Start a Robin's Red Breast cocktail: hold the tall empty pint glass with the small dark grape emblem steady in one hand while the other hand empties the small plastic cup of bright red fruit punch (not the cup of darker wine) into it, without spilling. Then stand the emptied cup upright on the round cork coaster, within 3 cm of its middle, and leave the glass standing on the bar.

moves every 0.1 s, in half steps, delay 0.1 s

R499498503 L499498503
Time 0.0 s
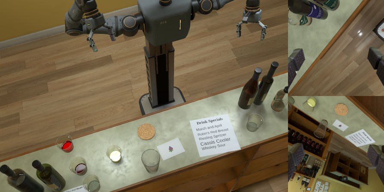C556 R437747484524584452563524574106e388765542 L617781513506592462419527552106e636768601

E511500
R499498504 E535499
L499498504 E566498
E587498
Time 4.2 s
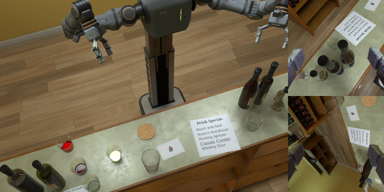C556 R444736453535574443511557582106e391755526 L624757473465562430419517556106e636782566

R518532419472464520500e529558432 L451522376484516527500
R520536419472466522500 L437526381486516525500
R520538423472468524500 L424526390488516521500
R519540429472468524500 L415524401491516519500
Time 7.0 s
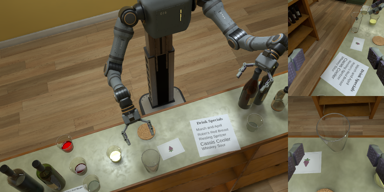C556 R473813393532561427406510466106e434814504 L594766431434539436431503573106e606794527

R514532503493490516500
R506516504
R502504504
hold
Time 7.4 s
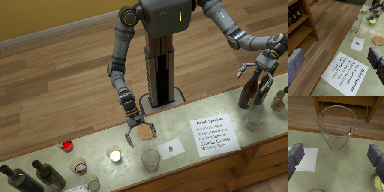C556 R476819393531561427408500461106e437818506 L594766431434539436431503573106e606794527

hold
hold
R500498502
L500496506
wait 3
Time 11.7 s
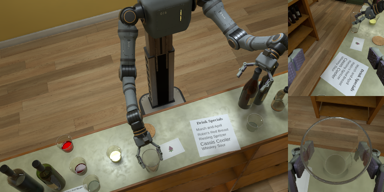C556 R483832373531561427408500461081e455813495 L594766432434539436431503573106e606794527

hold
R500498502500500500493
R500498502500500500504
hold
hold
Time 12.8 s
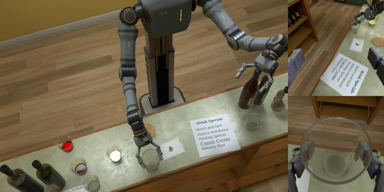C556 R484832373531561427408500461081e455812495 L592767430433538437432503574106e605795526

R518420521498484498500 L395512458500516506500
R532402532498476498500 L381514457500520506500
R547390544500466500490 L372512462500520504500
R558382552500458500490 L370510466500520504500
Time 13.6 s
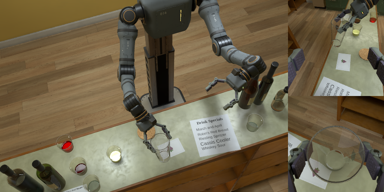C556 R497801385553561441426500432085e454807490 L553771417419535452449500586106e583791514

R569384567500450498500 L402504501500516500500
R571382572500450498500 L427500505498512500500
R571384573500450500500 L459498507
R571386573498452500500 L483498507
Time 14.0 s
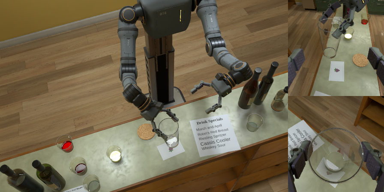C556 R508783395568561459448501415085e458798485 L537772416415535460457500590106e573789511

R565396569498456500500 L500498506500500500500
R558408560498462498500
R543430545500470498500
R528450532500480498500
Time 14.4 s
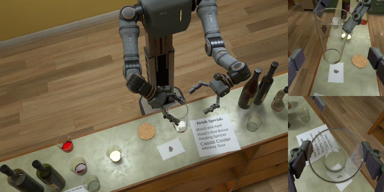C556 R518768405576561476470500405084e464788480 L536772416415535460458500591106e572789511

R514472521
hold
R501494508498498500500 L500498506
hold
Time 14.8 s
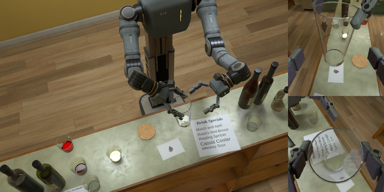C556 R521763408577560481476500403084e466784479 L536772416415535460458500591106e572789511

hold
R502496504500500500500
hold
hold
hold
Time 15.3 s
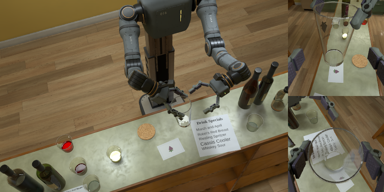C556 R521763408577561481476500403084e466784479 L536772416415535460458500591106e572789511

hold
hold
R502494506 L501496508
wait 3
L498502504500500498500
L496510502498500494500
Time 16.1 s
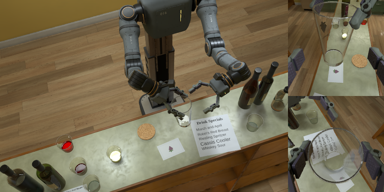C556 R521763408577561481476500403084e466784478 L536772416415535460458500591106e572789511

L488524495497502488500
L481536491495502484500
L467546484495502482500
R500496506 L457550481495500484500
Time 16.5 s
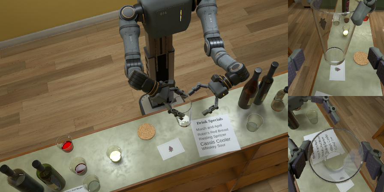C556 R521763408577561481476500403084e466784478 L535776415417539460458503591106e571789511

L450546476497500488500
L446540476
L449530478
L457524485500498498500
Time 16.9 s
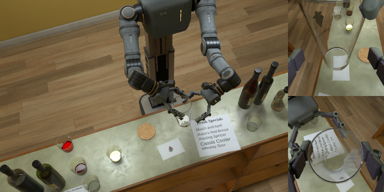C556 R521763408577560481476500403084e466784479 L527784410420544460459508591106e566787510

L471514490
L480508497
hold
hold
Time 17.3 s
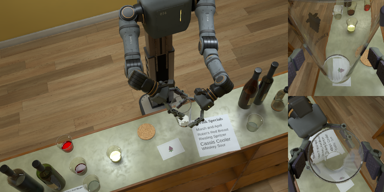C556 R521763408577560481476500403084e466784479 L521787407420545460459508591106e563784509

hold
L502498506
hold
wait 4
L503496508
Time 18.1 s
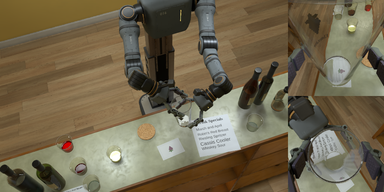C556 R521763408577560481476500403084e466784479 L520788406420545460459508591106e562784509

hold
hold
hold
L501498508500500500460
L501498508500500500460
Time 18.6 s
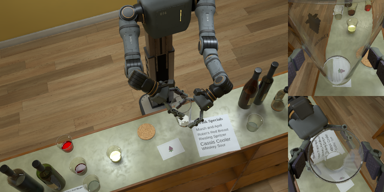C556 R521763408577560481476500403084e466784479 L520788407420545460459508591106e563784509

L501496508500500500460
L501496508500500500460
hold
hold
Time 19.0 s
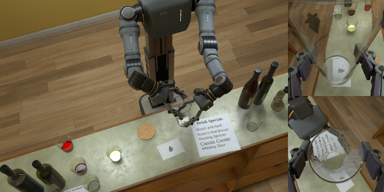C556 R521763408577560481476500403084e466784479 L520788407420545460459508591070e563784509

hold
hold
R502498506500500500521
hold
hold
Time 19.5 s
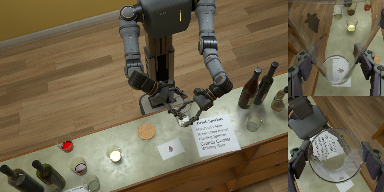C556 R521763408577560481476500403084e466784479 L520788407420545460459508591070e563784509

L500494506
hold
hold
R500496506
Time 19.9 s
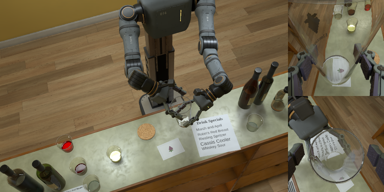C556 R521763408577560481476500403105e466784479 L520788407420545460459508591070e562784509

R496490506
R483480509
R467464514
R445458516502504500500
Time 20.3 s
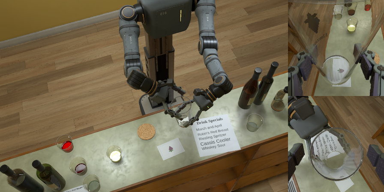C556 R519762408577561481476500403105e466783478 L520788407420545460459508591070e562784509

R421460516502506500500
R401480511504512502500
R388506502504516504500
R380534495504520504500
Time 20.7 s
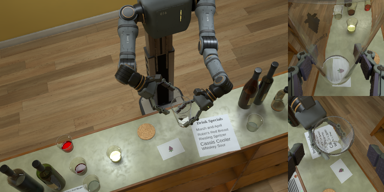C556 R506757410576561478472501404105e458781478 L520788407420545460459508591070e562784509

R376554489506524506500
R377564487506526506500
R377568485506526506500 L502494506500500502500
R377570487506526506500 L501488508500500504500
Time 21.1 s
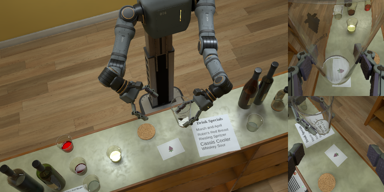C556 R486766407571564470459503409105e443786481 L520788407420545460459508591070e562784509

R375568487506526506500 L499482508500500506500
R375568487506528506500 L495476508501500510500
R375568487506528506500 L493472508503500512500
R375570487506528506500 L493468508503500514500
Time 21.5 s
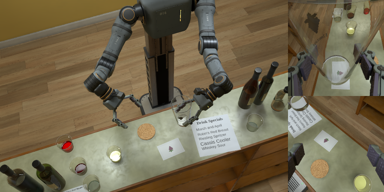C556 R465777404564567462446504416105e428789488 L519786407419542460458506591070e563784509

R375570489504528506500 L493468508503500514500
R374568493503528508500 L495472508503500512500
R374566501503528508500 L497478508501500510500
R373564509506528506500 L499484508
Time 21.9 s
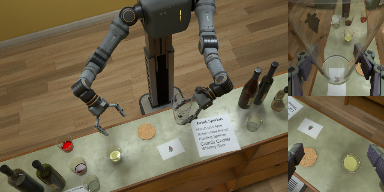C556 R444789401555570455433504426105e416790497 L518781407416537461458501591070e563782509

R372564519506528506500
R372564525506528506500
R371564530506528506500
R371562532506528506500
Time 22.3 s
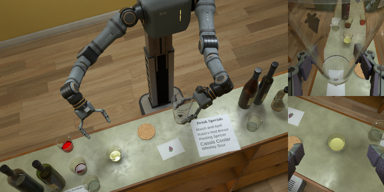C556 R423801403545574449422504437105e405787507 L518780407415535461458500591070e563782509

R373562533506528506500
R373562533505528508500
R373562533505528508500
R373562533505528508500
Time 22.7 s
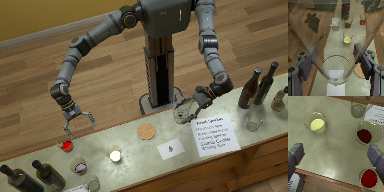C556 R401812407534577446413503450105e396779518 L518780407415535461458500591070e563782508

R373562533506528506500
R379560533506526506500
R389554532504524506500
R412544527504520506500
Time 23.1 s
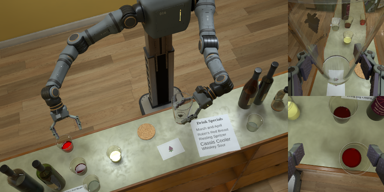C556 R380822410523579444407502464105e394775521 L518780407415535461458500591070e563782508

R438530523504516504500
R465518517
hold
R499500510500502502500
